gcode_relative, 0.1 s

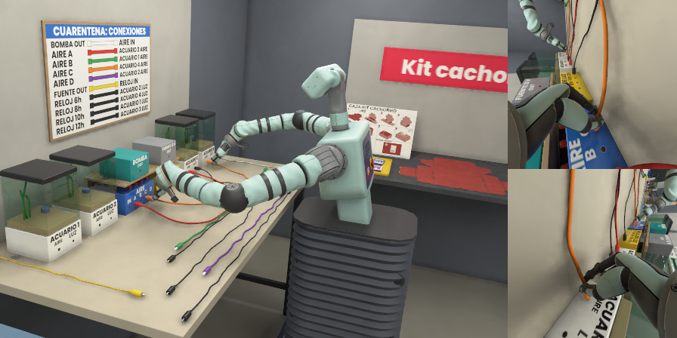R 694 -283 850, 66 -15 -74, 2 98 -18, 0, tips 17 31 105, 21 46 106, 5 38 53. L 693 252 849, 65 1 -76, -3 100 -1, 0, tips 13 -30 104, 14 -44 105, 6 -38 53. Base. Camera -144 1677 1501, 29 -91 -30, -94 -33 7

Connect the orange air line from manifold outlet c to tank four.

T1 G91 G1 X1.3 Y0.1 Z0.0
T2 G91 G1 X1.6 Y-0.1 Z0.2
